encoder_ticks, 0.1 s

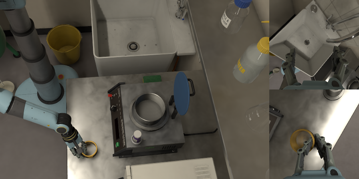R joints -19 47 71 31 -40 -120, 274 -664 19, 26 -34 -91, -86 -51 -5, 5. L joints 30 0 90 0 -95 -136, 601 241 277, 41 0 -91, 64 -71 29, 104. Torso joints 736. Camera 390 -1029 1378, 11 44 -89, 99 -11 6
1827,2581,2860,2395,1588,679,5,2386,2048,3070,2048,962,505,104,736

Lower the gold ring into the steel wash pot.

1816,2592,2877,2399,1583,691,0,2386,2048,3071,2048,962,505,104,736
